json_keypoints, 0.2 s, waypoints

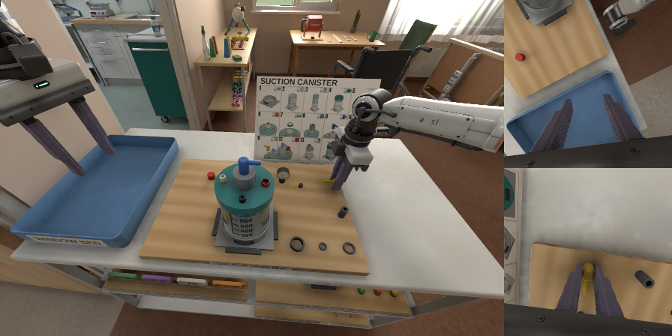R 555 -241 50, 0 0 -100, -100 2 0, 20. L 424 341 247, 0 0 -100, -94 35 0, 55. Base. Head 3 45. Camera 152 4 507, 71 3 -71, 5 -100 0
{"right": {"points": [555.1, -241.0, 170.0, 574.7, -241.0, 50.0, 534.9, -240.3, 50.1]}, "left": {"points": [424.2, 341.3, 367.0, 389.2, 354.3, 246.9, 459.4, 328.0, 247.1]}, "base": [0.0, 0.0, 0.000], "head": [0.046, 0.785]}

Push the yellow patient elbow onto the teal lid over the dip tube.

{"right": {"points": [551.1, -224.2, 198.0, 561.0, -224.0, 78.0, 541.0, -223.6, 78.1]}, "left": {"points": [423.8, 341.5, 366.7, 388.9, 354.4, 246.6, 459.1, 328.2, 246.7]}, "head": [0.044, 0.783]}
